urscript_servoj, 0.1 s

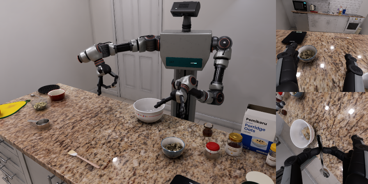R joints 75 66 -68 82 -72 84 -98, 576 -378 218, 11 45 -88, 41 -83 -38, 4, tips 0 -14 129, 23 85 142, 0 8 131, -23 84 142. L joints 26 -1 -41 104 -13 -60 118, 687 -8 172, 88 -32 -35, -34 -94 0, 126, tips 0 75 145, 23 -74 147, 0 -74 147, -23 -74 147. Torso joints 784. Base. Camera 1640 137 692, -87 -29 -40, -30 95 -3
servoj([1.3136, 1.1591, -1.1881, 1.4299, -1.2609, 1.4745, -1.7182]) # right
rq_move(248) # right
set_thumb([0.000, -0.014, 0.129]) # right
set_index([0.023, 0.085, 0.142]) # right
set_middle([0.000, 0.008, 0.131]) # right
set_ring([-0.023, 0.084, 0.142]) # right
servoj([0.4528, -0.0239, -0.7234, 1.8118, -0.2299, -1.0537, 2.0649]) # left
rq_move(0) # left
set_thumb([0.000, 0.075, 0.145]) # left
set_index([0.023, -0.074, 0.147]) # left
set_middle([0.000, -0.074, 0.147]) # left
set_ring([-0.023, -0.074, 0.147]) # left
set_torso([0.784])
set_base([0.000, 0.000, 0.0000])

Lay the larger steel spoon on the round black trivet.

servoj([1.3114, 1.1631, -1.1873, 1.4295, -1.2573, 1.4747, -1.7230]) # right
rq_move(255) # right
set_thumb([0.000, -0.010, 0.127]) # right
set_index([0.023, 0.084, 0.142]) # right
set_middle([0.000, 0.003, 0.129]) # right
set_ring([-0.023, 0.085, 0.142]) # right
servoj([0.4529, -0.0273, -0.7261, 1.8113, -0.2351, -1.0567, 2.0657]) # left
set_thumb([0.000, 0.076, 0.145]) # left
set_middle([0.000, -0.074, 0.146]) # left
set_ring([-0.023, -0.074, 0.146]) # left
set_base([-0.014, -0.042, -0.0265])
